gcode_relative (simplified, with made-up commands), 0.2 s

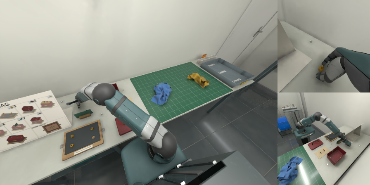R 636 463 15, -6 39 -92, 99 15 0, 17, tips 15 24 124, 15 70 125, 6 44 74. Base. Head -23 49. Camera 11 143 712, 60 -25 -76, -39 -92 0

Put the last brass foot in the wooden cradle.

G91 G1 X1.6 Y0.6 Z2.5 A0.0 B0.0 C0.0 S11.1
M100 (thumb) -0.1 5.5 0.2
M100 (index) -0.9 -2.8 0.1
